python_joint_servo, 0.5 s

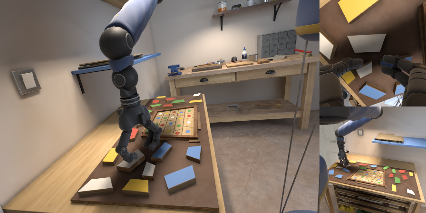R joints 89 22 -120 90 -60 -2 -62, 774 -86 60, 0 0 -100, -77 -64 0, 46, tips 0 -35 158, 15 33 160, -15 33 160. Torso joints 903. Base. Camera 718 420 388, -6 -94 -32, -98 11 -16
arm.servo_j([1.546, 0.378, -2.087, 1.568, -1.049, -0.028, -1.080])
arm.gripper.move(0.046)
arm.move_thumb(0.000, -0.035, 0.158)
arm.move_index(0.015, 0.033, 0.160)
arm.move_middle(-0.015, 0.033, 0.160)
torso.move(0.903)
base.move(0.000, 0.000, 0.000)

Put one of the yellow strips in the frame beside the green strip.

arm.servo_j([1.550, 0.182, -2.138, 1.428, -0.998, 0.046, -1.468])
arm.move_index(0.015, 0.034, 0.160)
